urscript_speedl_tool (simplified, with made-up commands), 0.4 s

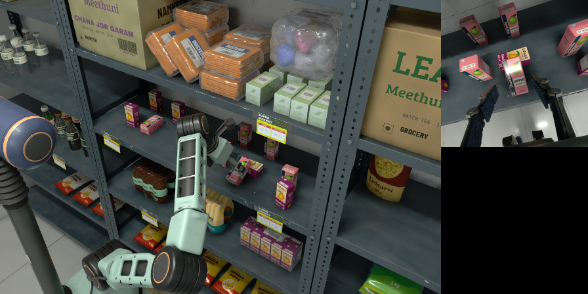R 21 801 988, 34 81 47, 80 1 -60, 72. Base. Camera 2021, -1 59 80, 100 1 0

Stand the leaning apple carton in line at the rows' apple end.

speedl(in_tool([0.017, 0.006, 0.105, 0.00, -0.21, 0.00]), a=5)
rq_move(148)
set_base([0.000, 0.000, 0.000])
